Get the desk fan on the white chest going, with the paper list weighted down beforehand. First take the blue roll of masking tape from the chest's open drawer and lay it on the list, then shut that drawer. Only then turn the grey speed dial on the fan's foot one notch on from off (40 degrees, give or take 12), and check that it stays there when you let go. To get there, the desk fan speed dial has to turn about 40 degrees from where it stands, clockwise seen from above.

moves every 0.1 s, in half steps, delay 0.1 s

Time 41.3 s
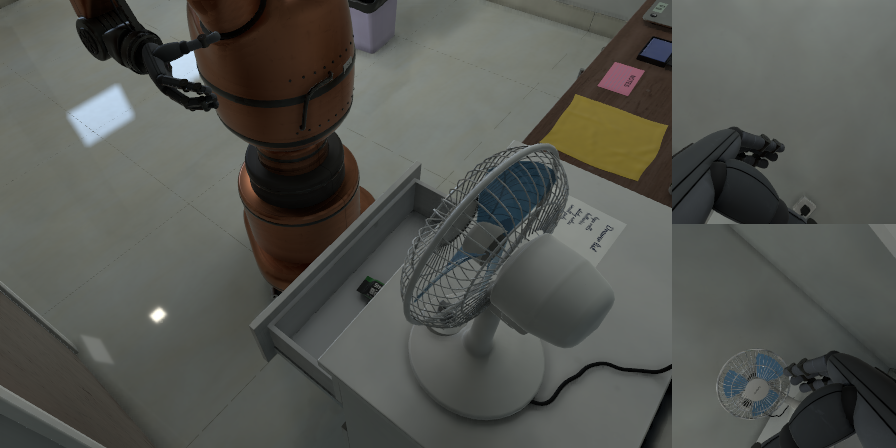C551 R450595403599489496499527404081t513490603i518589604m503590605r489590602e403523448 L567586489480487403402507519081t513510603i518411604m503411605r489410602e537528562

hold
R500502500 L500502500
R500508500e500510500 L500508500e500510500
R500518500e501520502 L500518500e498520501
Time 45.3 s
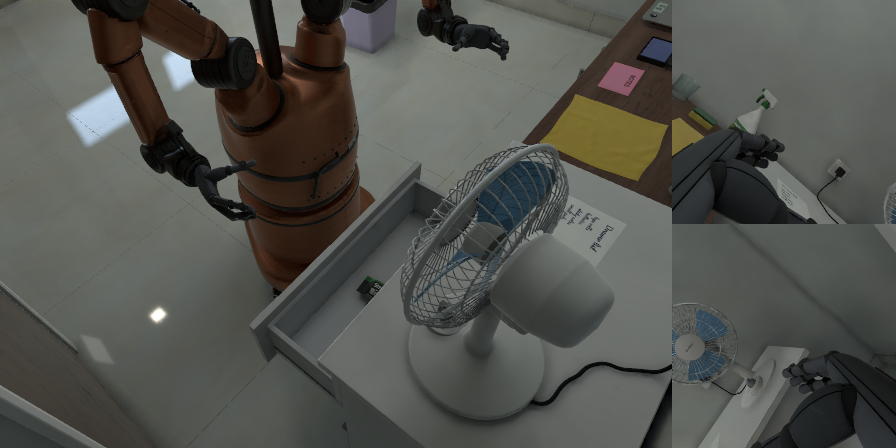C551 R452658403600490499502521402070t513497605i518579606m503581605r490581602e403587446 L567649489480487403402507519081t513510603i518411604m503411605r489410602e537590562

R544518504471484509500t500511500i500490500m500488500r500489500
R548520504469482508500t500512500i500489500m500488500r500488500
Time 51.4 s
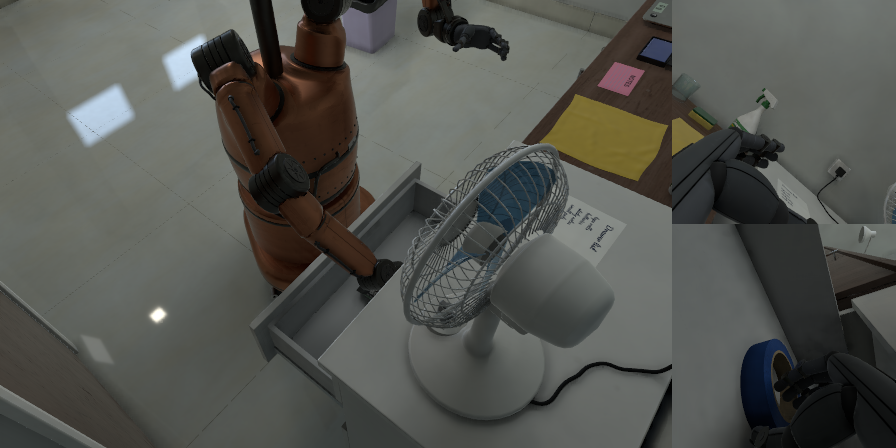C551 R543766411539591488575476562036t513515604i518564606m503564605r490565602e459675419 L567649489480487403402507519081t513510603i518411604m503411605r489410602e538590562

R500502500i500494500m500495500r500495500
Rt500504500i500494500m500495500r500494500
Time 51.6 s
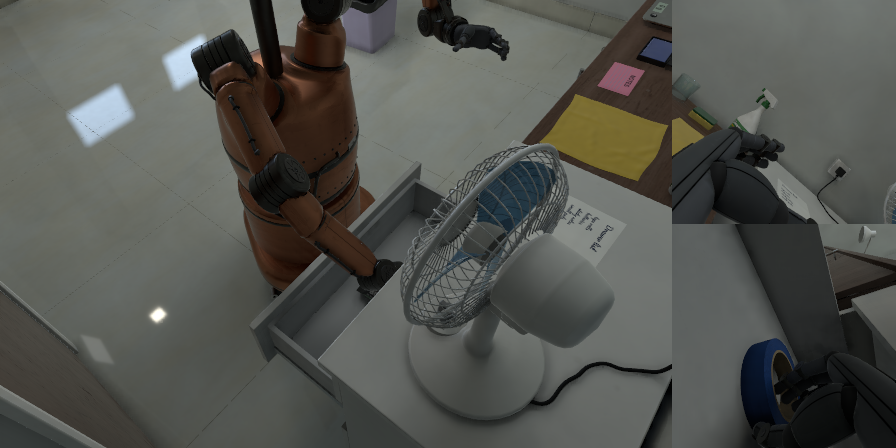C551 R543766411539591488575476562028t513519604i518559606m503560605r490561602e459675420 L567649489480487403402507519081t513510603i518411604m503411605r489410602e538590562

Rt500504500i500494500m500495500r500495500
Rt500504500i500494500m500495500r500494500
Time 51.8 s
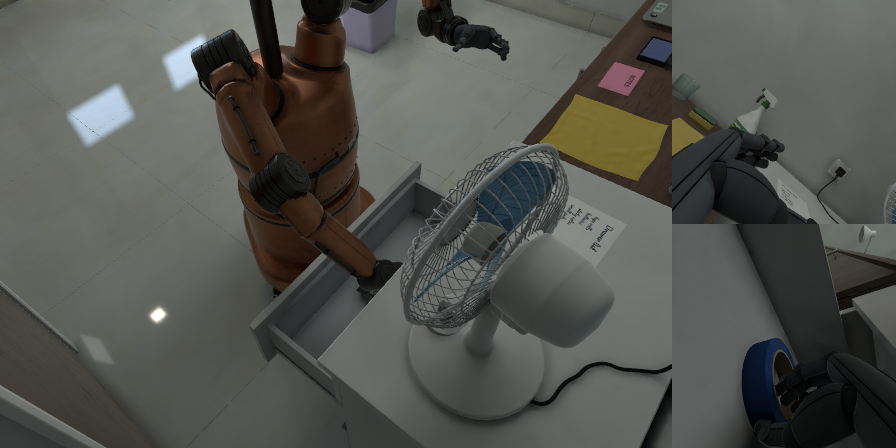C551 R543767411539591488575476562023t513521605i518556606m503557605r490557602e459675420 L567649489480487403402507519081t513510603i518411604m503411605r489410602e538590562

Rt500504500i500494500m500495500r500494500
Rt500504500i500494500m500495500r500494500
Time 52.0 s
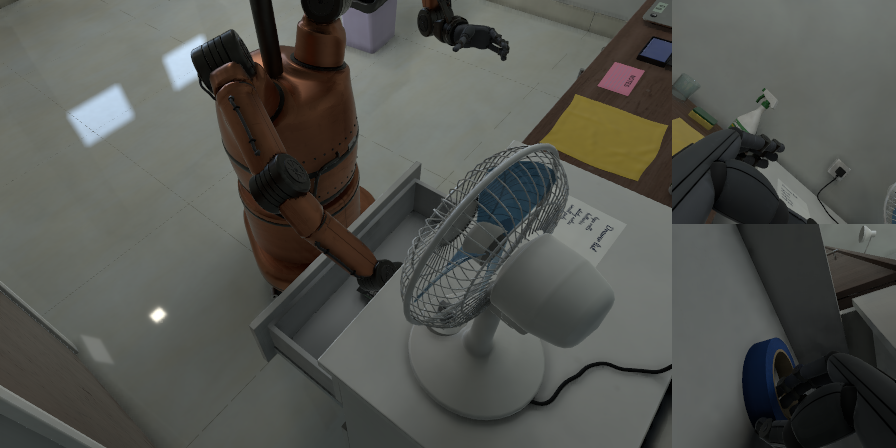C551 R543767411539591488575476562018t513523605i518553606m503554605r490554602e459675420 L567649489480487403402507519081t513510603i518411604m503411605r489410602e538590562

Rt500499500i500497500m500494500r500494500
Rt500499500i500499499m500494500r500494500
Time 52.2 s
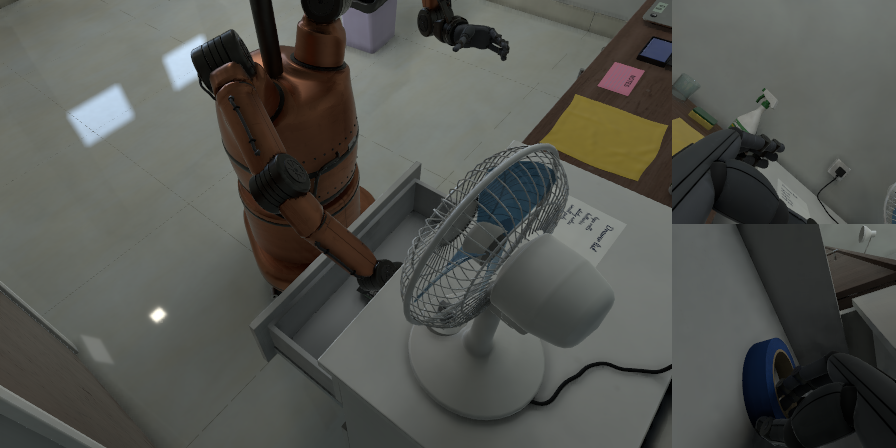C551 R543766411539591488575476562016t513523605i518552606m503551606r490550602e459675420 L567649489480487403402507519081t513510603i518411604m503411605r489410602e538590562

Rm500496500r500494500
Rt501511497i500493498m500499499r500498499
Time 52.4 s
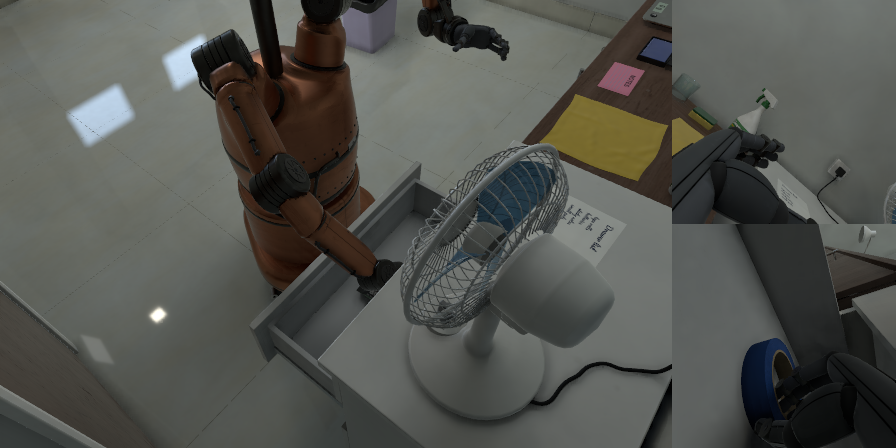C551 R543766411539591488575476562017t513521605i518551605m503549606r489548603e459675420 L567649489480487403402507519081t513510603i518411604m503411605r489410602e538590562

Rt502521494i499488497m500498498r500497499
Rt502526491i499486495m500497497r501496498
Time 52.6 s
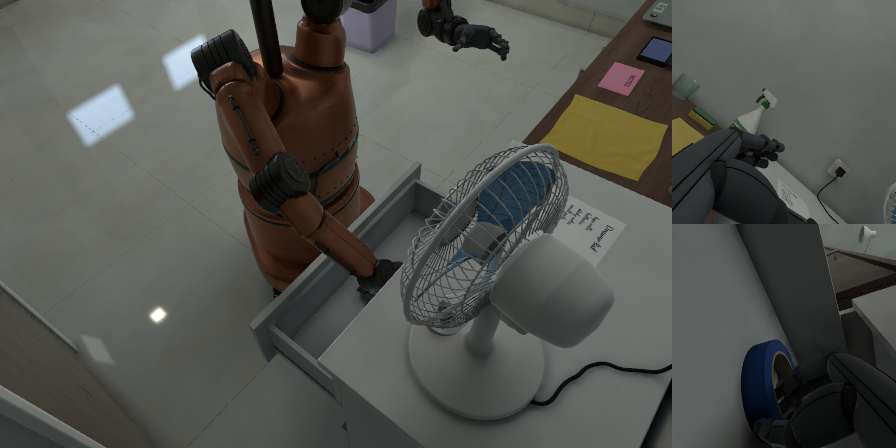C551 R543766411539591488575476562014t513523605i518550606m503549605r489548603e459675420 L567649489480487403402507519081t513510603i518411604m503411605r489410602e538590562

R498496501t502524492m500496498r501496498
R492480506i499486495r501495498
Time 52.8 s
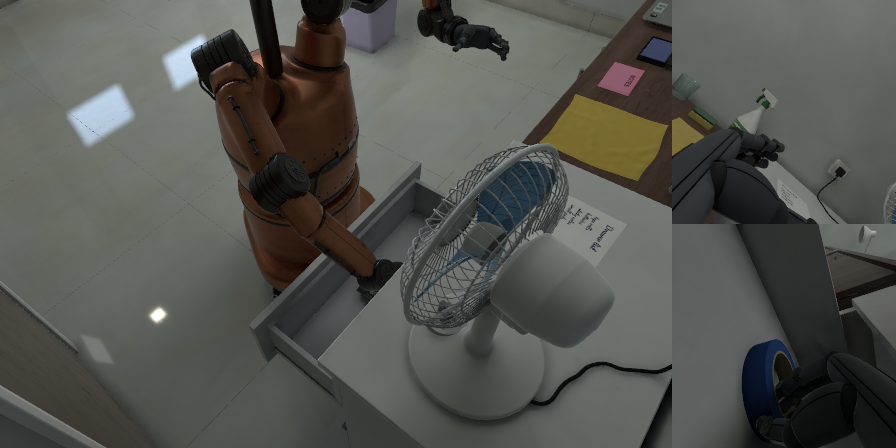C551 R543766411539591488575476562013t513524604i517550606m503549605r489548603e459675419 L567649489480487403402507519081t513510603i518411604m503411605r489410602e538590562

R484456512
R471432523i500485494m501494497r500499500
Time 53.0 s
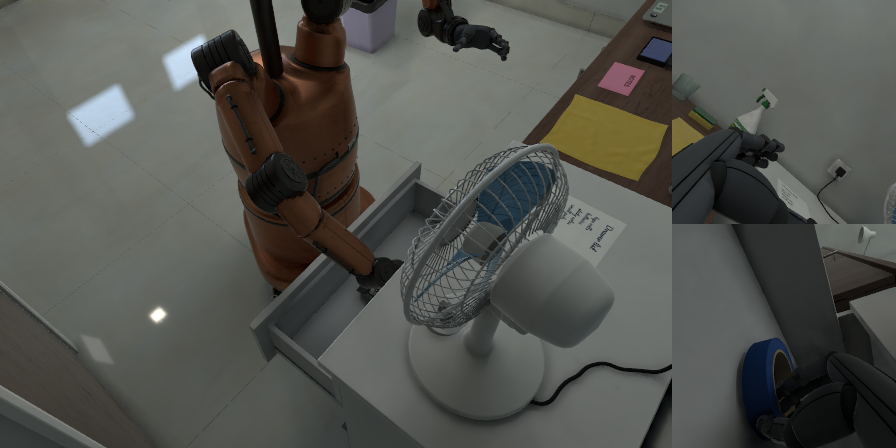C551 R541762413539591488575476562013t512525604i517550606m503550606r490544601e456670417 L567649488480487403402507519081t513510603i518411604m503411605r489410602e538590562

R463418533
R460410537
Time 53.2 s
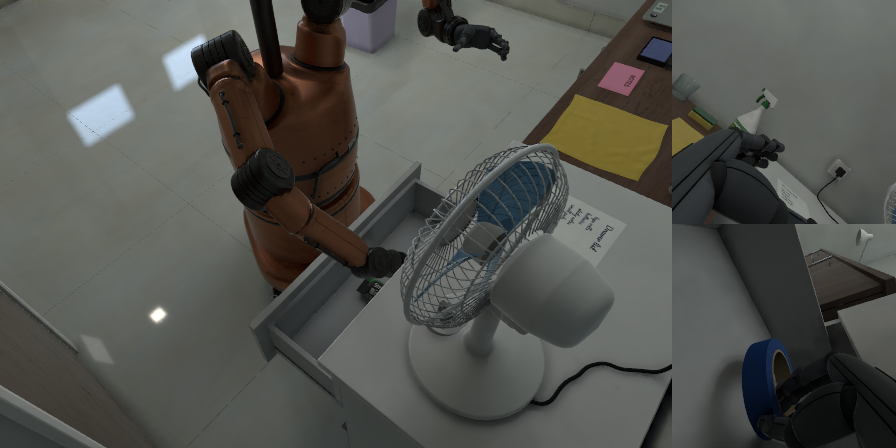C551 R538753416539591488575476562013t512525604i519550606m504551606r490545601e449662413 L567649489480486403402507519081t513510603i518411604m503411605r489410602e538590562

R460408537503500501500r500499500
R452414543
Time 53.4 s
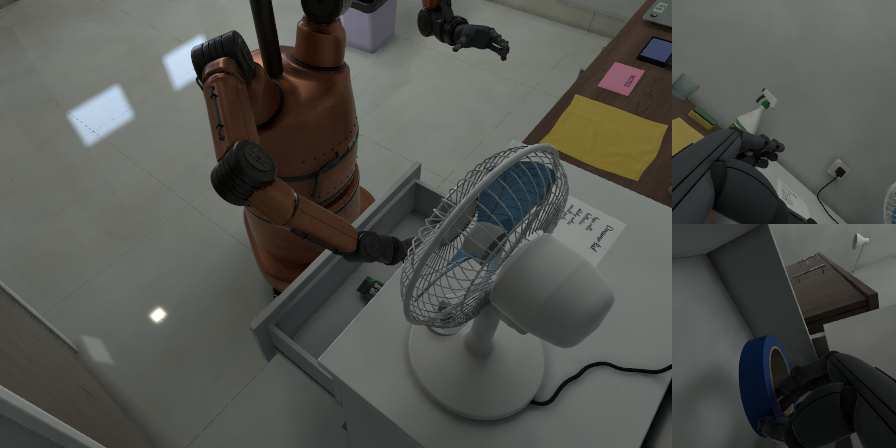C551 R533743420539591488575477562013t511525604i519549606m504551606r490545602e443654410 L567649489480486403402507519081t513510603i518411604m503411605r489410602e538590562

R445420548
R451416546
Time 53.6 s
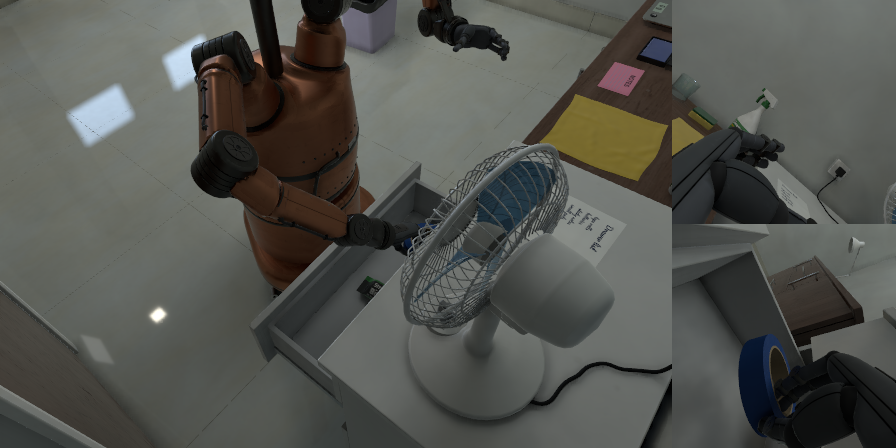C551 R527734425539591488575477562013t511525604i519549606m504551606r490544602e435647409 L567649489480486403402507519081t513510603i518411604m503411605r489410602e538590562

R462408540
R478400533t505522492r500499499
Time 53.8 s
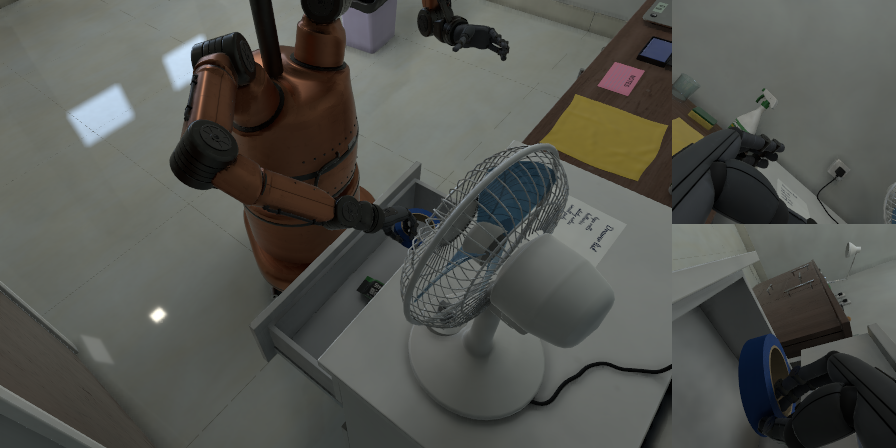C551 R523725429539591488575477562013t511525604i519549606m504551606r490544602e429639409 L567649489480486403402507519081t513510603i518411604m503411605r489410602e538590562

R490396525502502499500
R502392519502506499500
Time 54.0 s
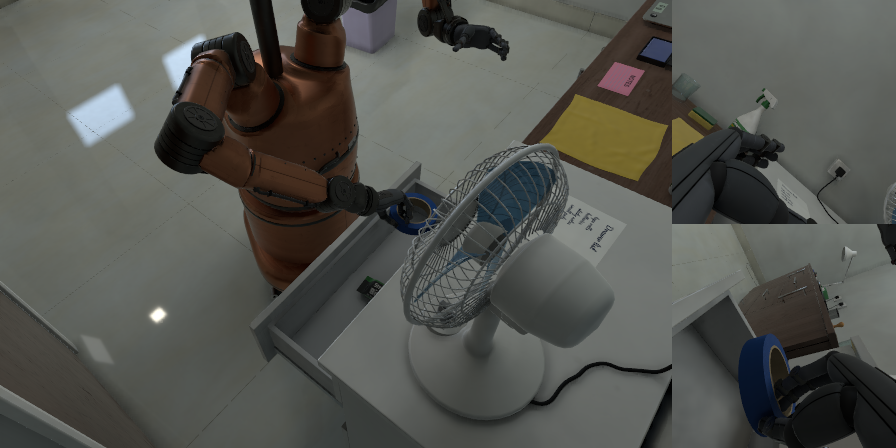C551 R522713432539591488575476562013t511525604i519549606m504551606r490543601e427630411 L567649489480486403402507519081t513510603i518411604m503411605r489410602e538590562

R507392514500510500500
R510390515500510500500t506522492
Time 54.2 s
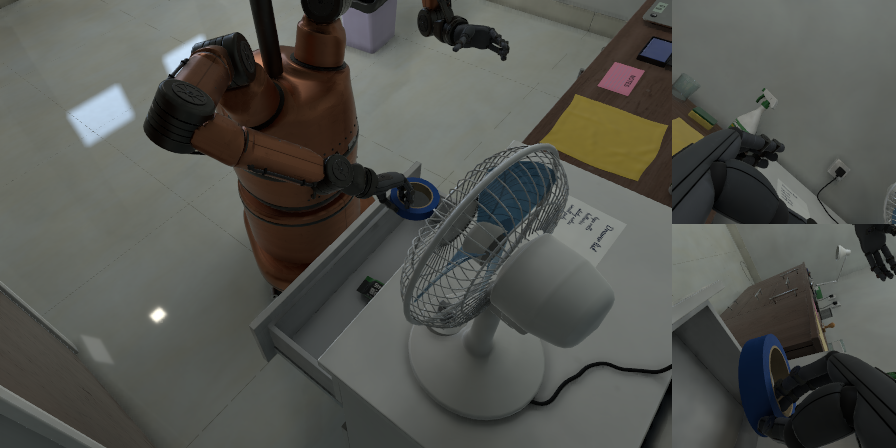C551 R522702433538591486577477559013t512525604i519549606m504551606r490543601e426620415 L567649488480486403402507519081t513510603i518411604m503411605r489410602e538590562

R510390513502510499500
R515390508501512497500
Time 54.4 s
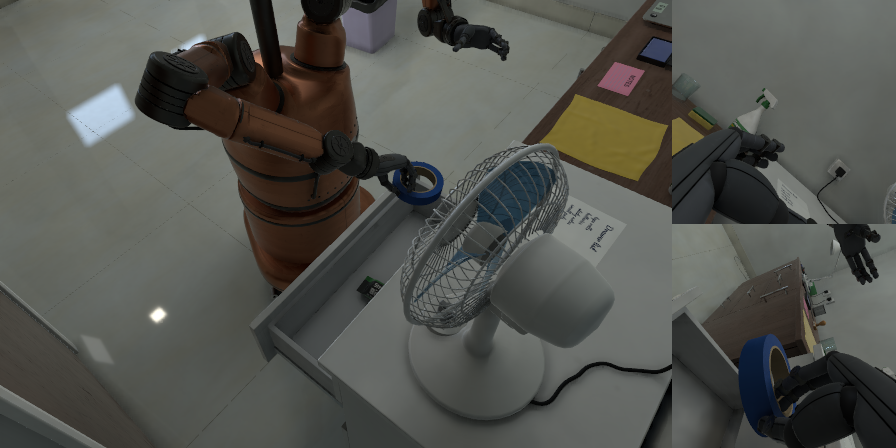C551 R523690435537591485579477556013t512525605i519549606m504551606r490543601e425609420 L567649489480486403402507519081t513510603i518411604m503411605r489410602e538590562

R524394504501512497500
R543408488500512500500
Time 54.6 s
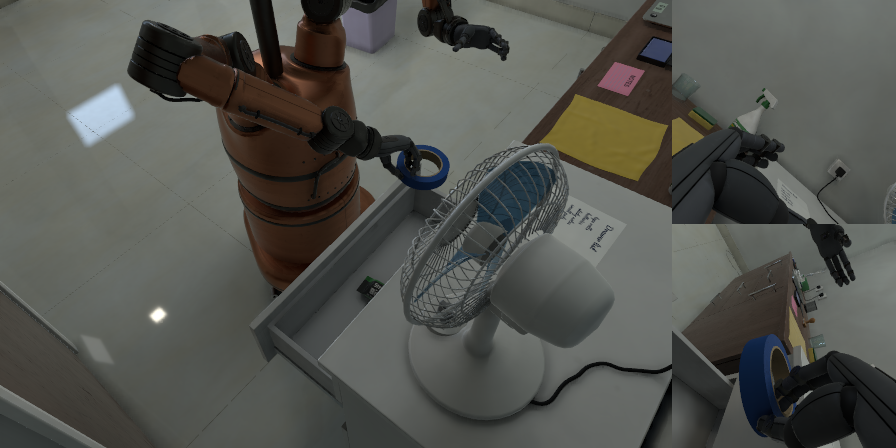C551 R525679435537591484582476553013t513525605i519549606m504551605r490543601e425600426 L567649489480486403402507519081t513510603i518411604m503411605r489410602e538590562

R565424469500514500500
R581446455499514498500
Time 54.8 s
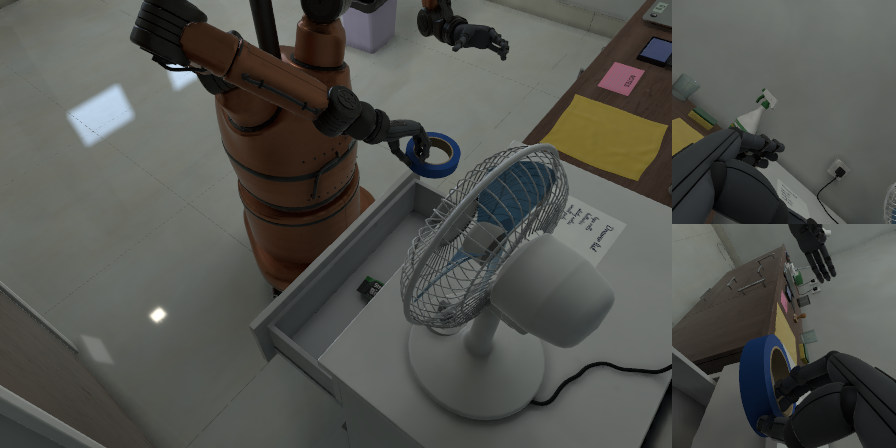C551 R532671432536592482584477548013t513525605i519549606m504551605r490543601e431593433 L567649489480486403402507519081t513510603i518411604m503411605r489410602e538590562

R585468446499512498500
R590480442499512498500e585506515
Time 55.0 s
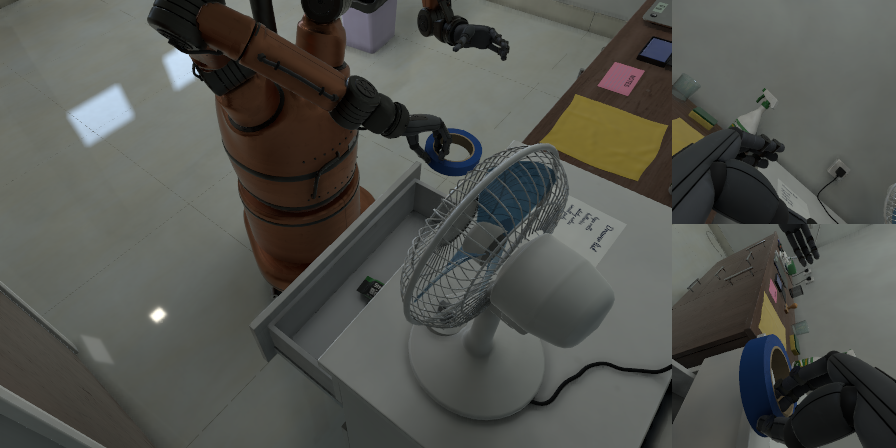C551 R541668427535591480586476544013t513525605i519549606m504551605r490543601e440592435 L567649489480487403402507519081t513510603i518411604m503411605r489410602e538590562

R592482441499512498500
R591482444499512498500
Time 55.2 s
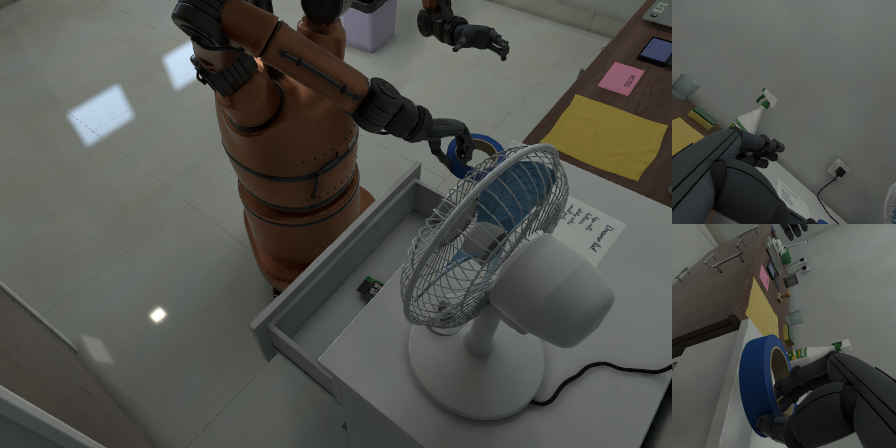C551 R551666420535591479588476541013t513525605i519549606m504551605r490543601e449593437 L567649489480487403402507519081t513510603i518411604m503411605r489410602e537590562

R590486442499512498500
R590494442499510498500t506522492i497485494
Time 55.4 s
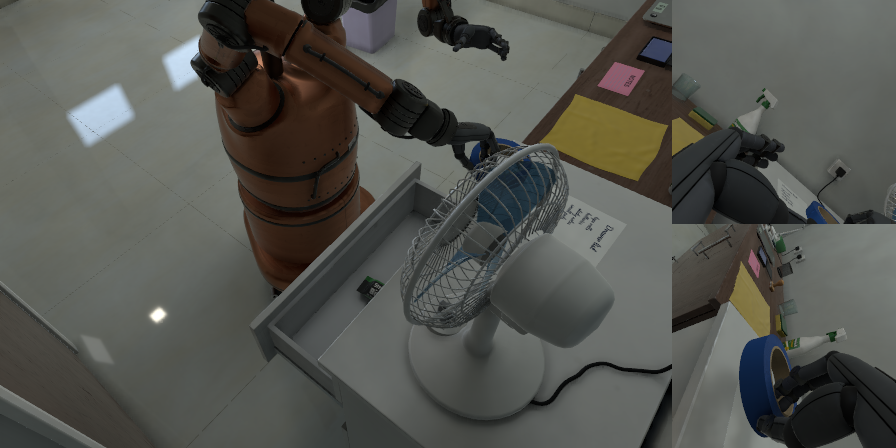C551 R561665414534591478590476537013t513525605i519549606m504551605r490543601e459597438 L567649489480487403402507519081t513510603i518411604m503411605r489410602e537590562

R588502443499508498500
R579518447498506501500
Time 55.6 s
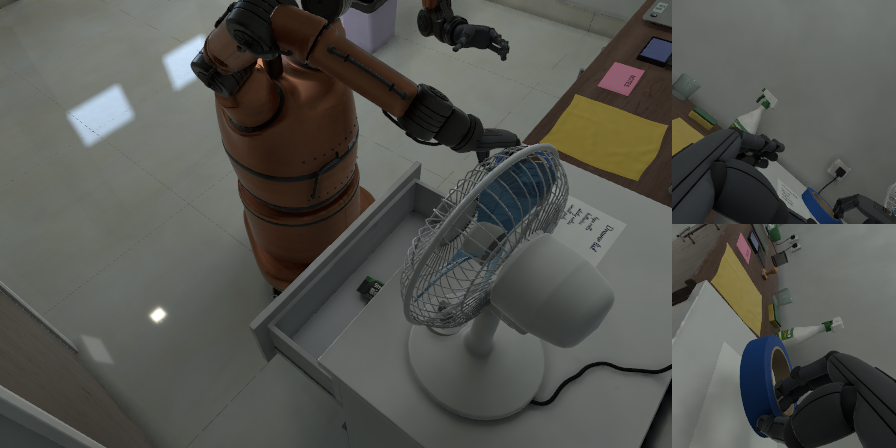C551 R570665408533591477591476534012t514525605i517550606m504550605r490543601e468603439 L567649489480487403402507519081t513510603i518411604m503411605r489410602e537590562

R564534454
R544544466t502521492m499496498
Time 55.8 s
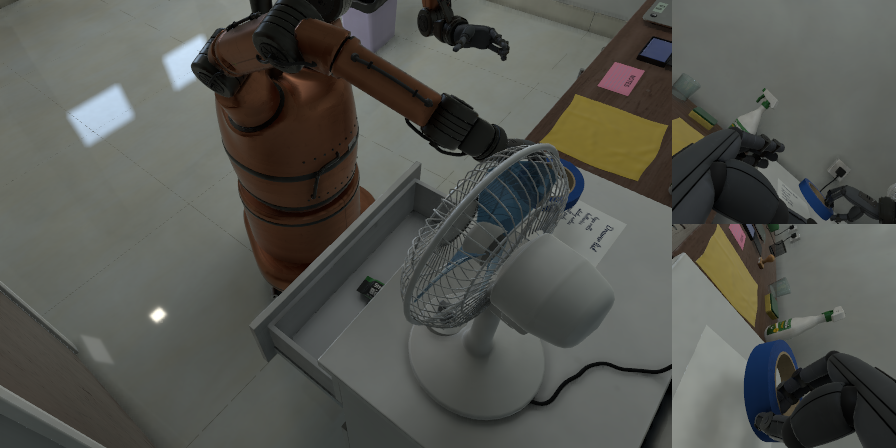C551 R578669403532592476592477533012t516525605i516550606m504549605r490543601e477611439 L567649489480487403402507519081t513510603i518411604m503411605r489410602e537590562

R525544477
R512536488
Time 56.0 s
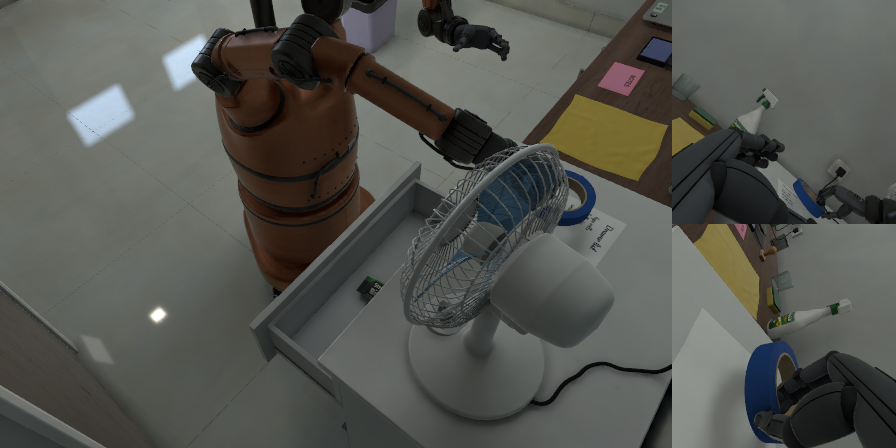C551 R581674400532592476592477532012t517525604i515550606m503549605r490543601e480618438 L567649488480487403402507519081t513510603i518411604m503411605r489410602e537590562

R505526496
R502514499t500520493i501483493
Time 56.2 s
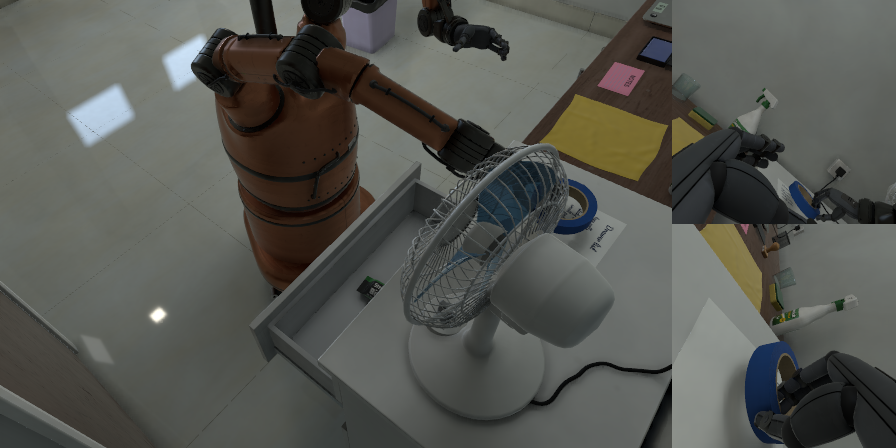C551 R581677399532592476592477532012t517525604i515550606m503549605r490543601e481620437 L567649489480487403402507519081t513510603i518411604m503411605r489410602e537590562

R500504500499500498500
Rt499520493
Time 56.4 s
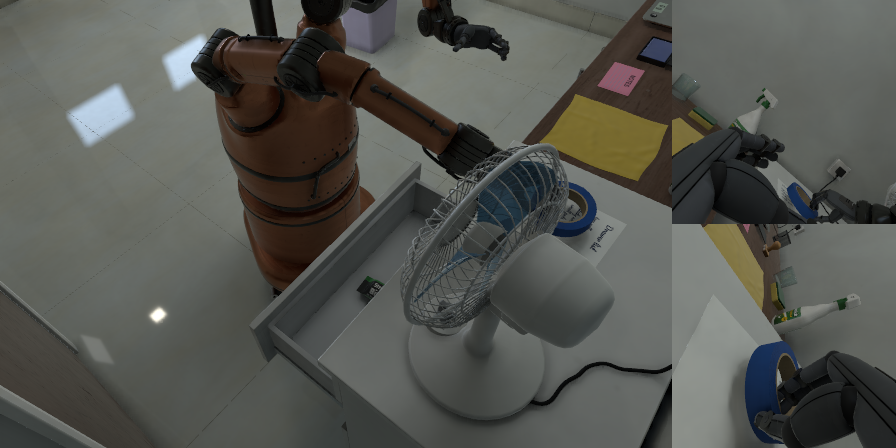C551 R581678399532591476592476532012t516525604i515550606m503549605r490543601e481620437 L567649489480487403402507519081t513510603i518411604m503411605r489410602e537590562

hold
hold
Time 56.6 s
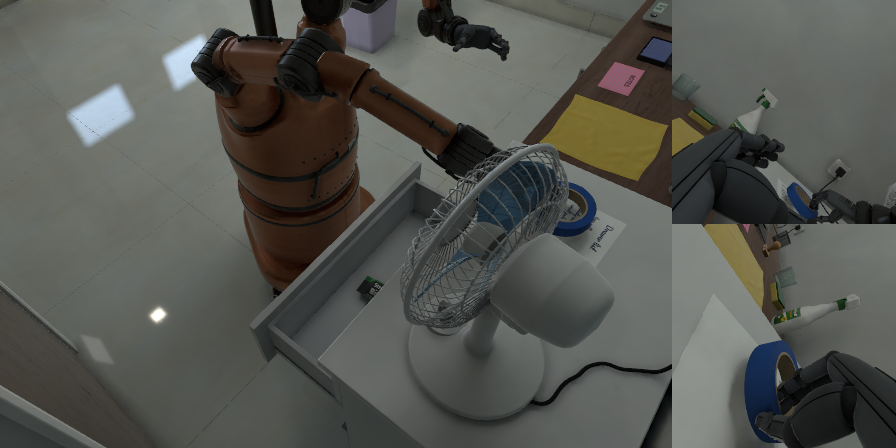C551 R581678399533591476591476533012t515525604i515550606m503549605r490543601e481620437 L567649489480487403402507519081t513510603i518411604m503411605r489410602e537590562

R501502502496500502500
R502506504494500505500
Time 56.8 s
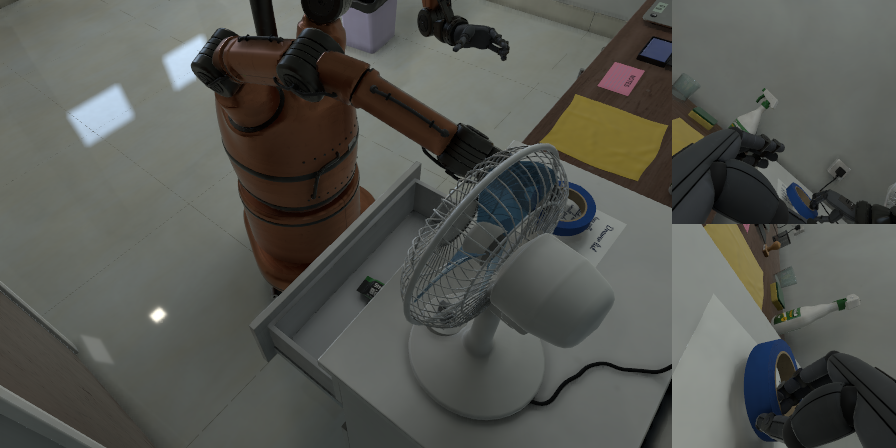C551 R581678399532591475592477533012t514525605i515550606m503549605r490543601e481620437 L567649488480487403402507519081t513510603i518411604m503411605r489410602e537590562

R502508504492500506500t500521493m501496499
R502506504492500506500
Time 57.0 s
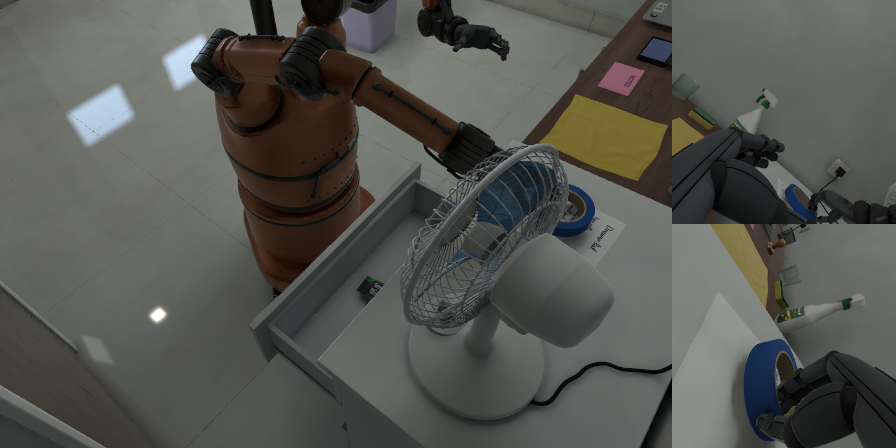C551 R582679400530591472592480533012t514525605i516550606m503550605r490543601e482620438 L567649489480487403402507519081t513510603i518411604m503411605r489410602e537590562

R501506502
R500506500
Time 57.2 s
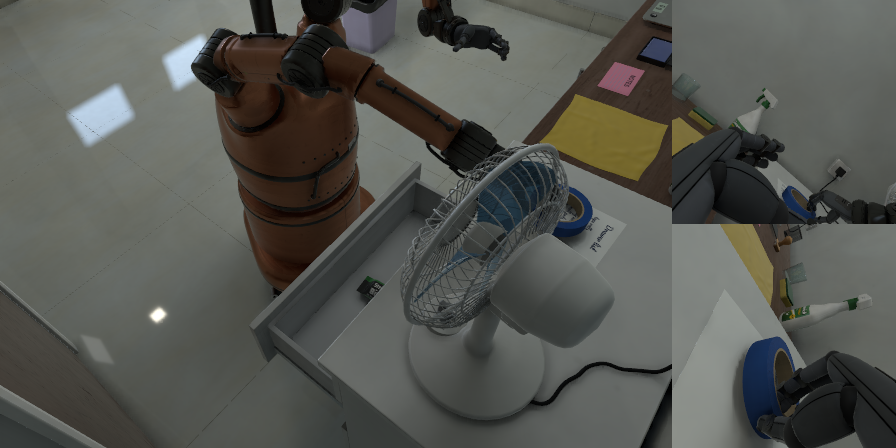C551 R582680400528591470592482534012t512525605i516549606m504551606r490543601e483620439 L567649489480487403402507519081t513510603i518411604m503411605r489410602e537590562

hold
hold
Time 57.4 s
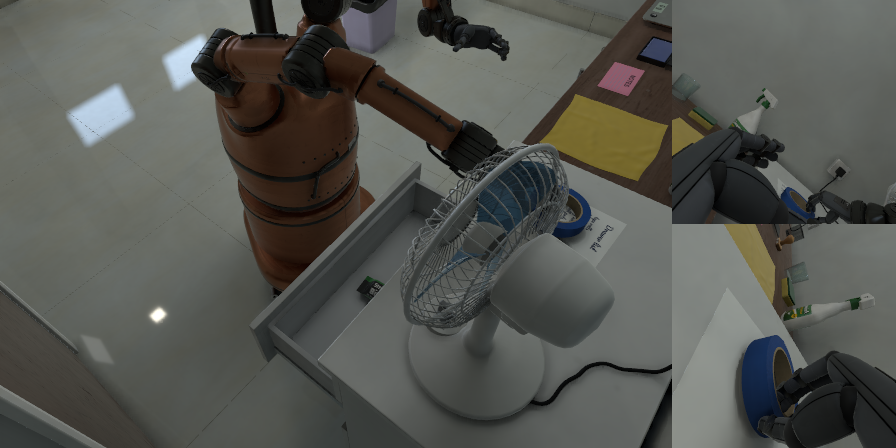C551 R582681400528591470592483534012t511525605i516549606m504551606r490543601e483620439 L567649488480487403402507519081t513510603i518411604m503411605r489410602e537590562

Rm500494497
hold
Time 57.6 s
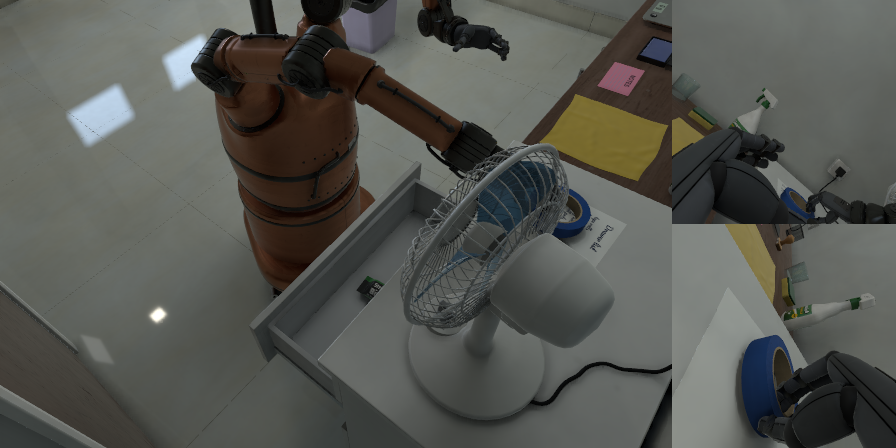C551 R582681400528591470592482534012t511525605i516549606m504551606r490543601e483620439 L567649489480487403402507519081t513510603i518411604m503411605r489410602e537590562

hold
R498502501500500496500
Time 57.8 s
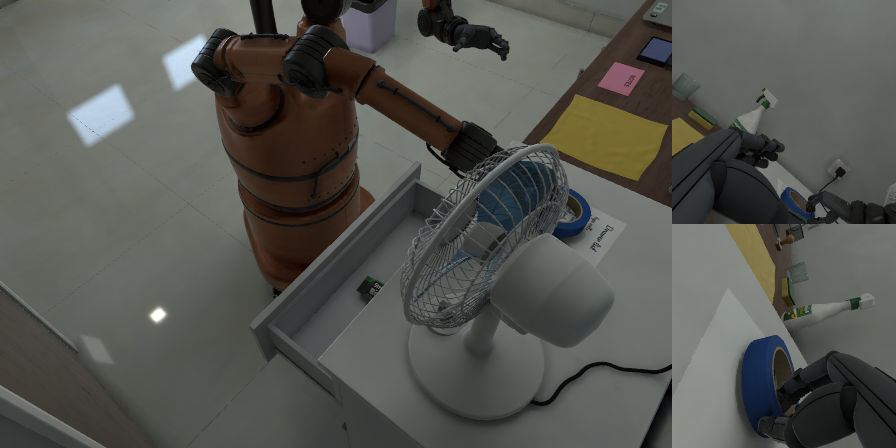C551 R582681400528591470592482534012t511525605i516549606m503550606r490543601e483620439 L567649489480487403402507519081t513510603i518411604m503411605r489410602e537590562

R498506501499500494500
R496508500501500493500
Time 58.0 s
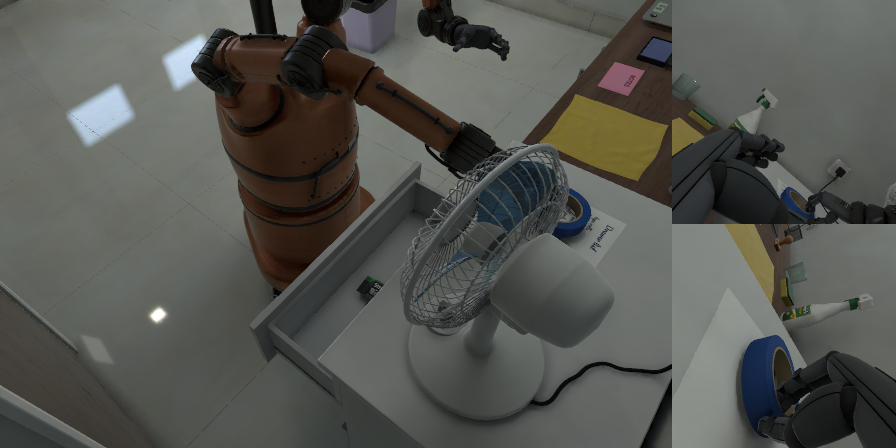C551 R582681400530590470592480534012t511525605i516549606m503550606r490543601e482620438 L567649489480487403402507519081t513510603i518411604m503411605r489410602e537590562

R497506499500500491500
R497506499
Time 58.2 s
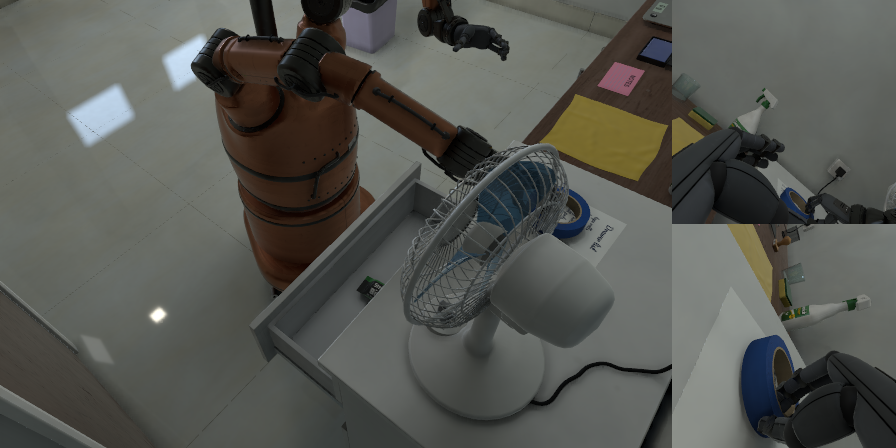C551 R581682400533590470591477534012t511525605i516549606m503550605r490543601e480621436 L567649489480487403402507519081t513510603i518411604m503411605r489410602e537590562

R498502501500500496500
R498502501
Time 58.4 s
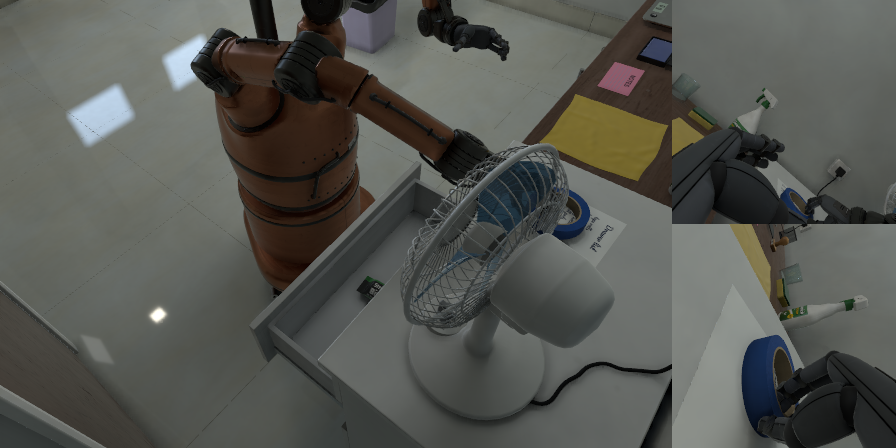C551 R581683400534589470591476534012t511525605i516549606m503550605r490543601e479621435 L567649489480487403402507519081t513510603i518411604m503411605r489410602e537590562

R498500501501500497500
R498500501
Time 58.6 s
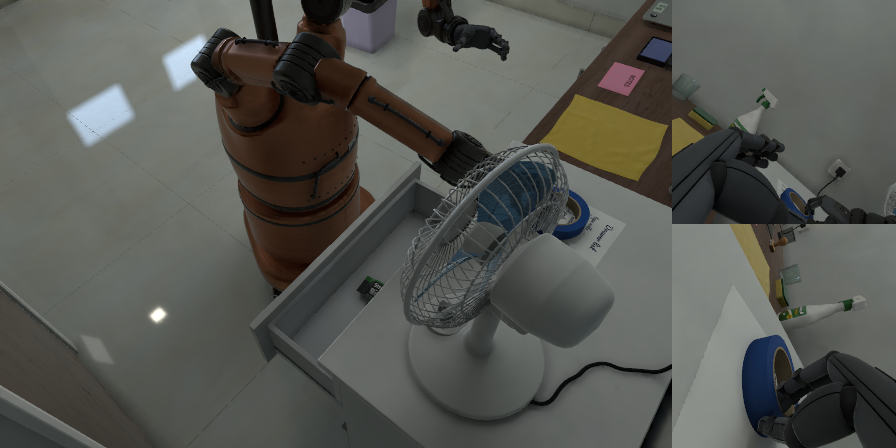C551 R581683400535589470591475534012t511525605i516549606m503550605r490543601e479621435 L567649489480487403402507519081t513510603i518411604m503411605r489410602e537590562

hold
hold
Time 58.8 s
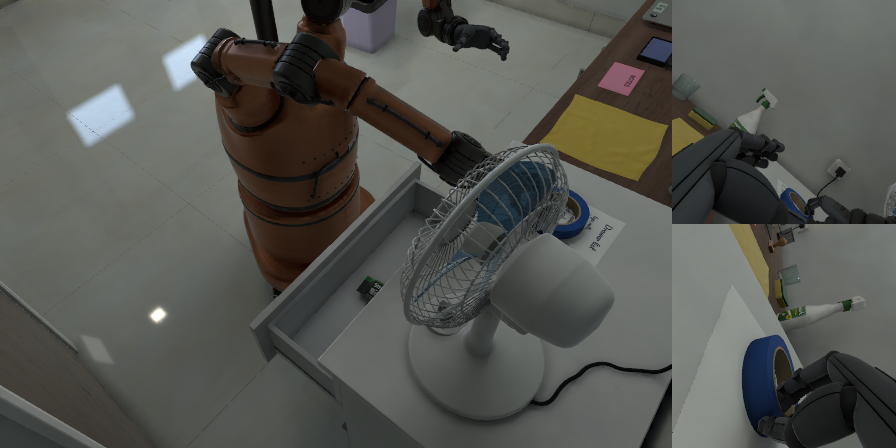C551 R581683400535589470591475533013t511525605i516549606m503551606r490543601e478621434 L567649489480487403402507519081t513510603i518411604m503411605r489410602e537590562

R500500500t503516495i501487495m500496498
R500498500t501506499i501496499m500499500
R500496500t500499500i500501500m500501500r500501500
R500492500t500497500i499503500m500503500r500504500
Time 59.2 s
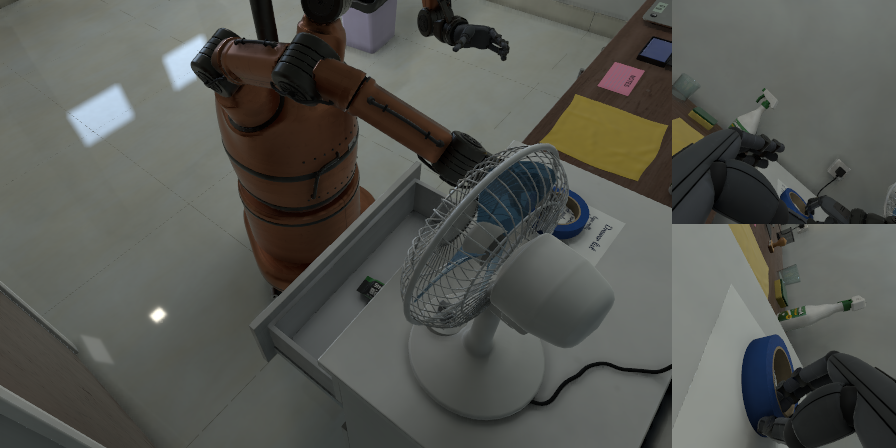C551 R581682400535589470591475533015t511523605i517550606m503551606r490543601e479621435 L567649489480487403402507519081t513510603i518411604m503411605r489410602e537590562

R500480500t500495500i499505500m500505500r500506500
R498466501t501485499i499515499m500512499r500519501
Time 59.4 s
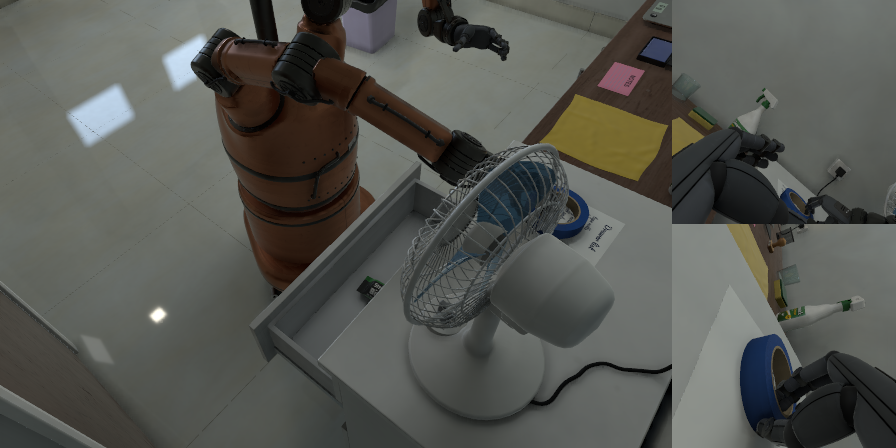C551 R581681400535589470591475533019t511522605i516552606m503554606r490546600e479620435 L567649488480487403402507519081t513510603i518411604m503411605r489410602e537590562

R494450505t501488499i501517499m500513499r500517502
R485442510t501492500i501513500m500511500r500514501
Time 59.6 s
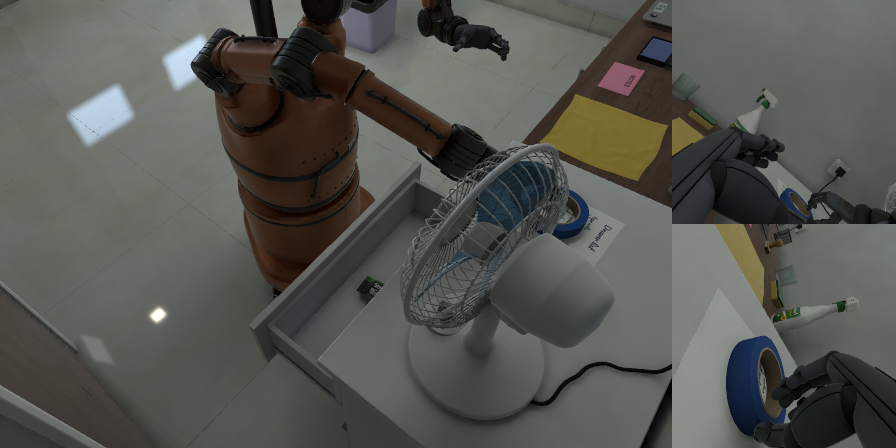C551 R581676400535589470591475534037t512513604i516562605m503562605r490558602e478617436 L567649489480487403402507519081t513510603i518411604m503411605r489410602e537590562

R458446518502502499500t501498500i502506500m500506500r500510500e457434507
R430462529505502497500i501501500e428426497
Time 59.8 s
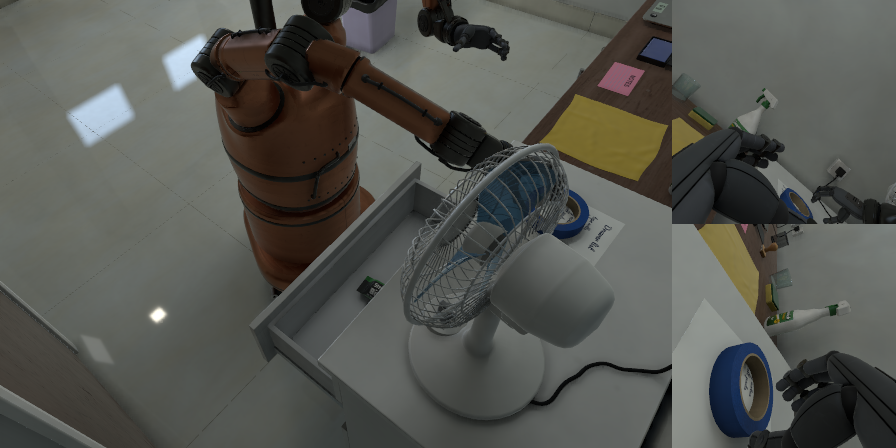C551 R577670402535589471591475533045t512510605i517568605m503567605r490564602e474610437 L567649489480486403402507519081t513510603i518411604m503411605r489410602e537590562

R407490529509504496500
R396516523513506494500
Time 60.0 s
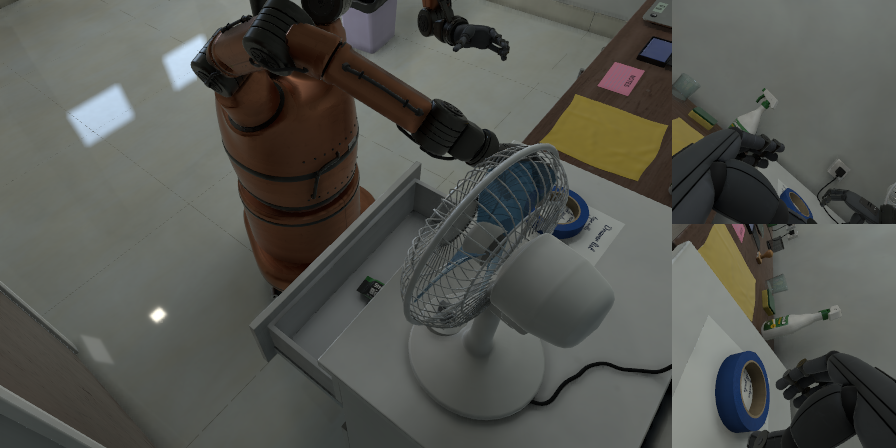C551 R568668405537589473591472531045t512510604i517568605m503567605r490568602e463603435 L567649489480486403402507519081t513510603i518411604m503411605r489410602e537590562

R394534519513504494500
R396544518511504495500
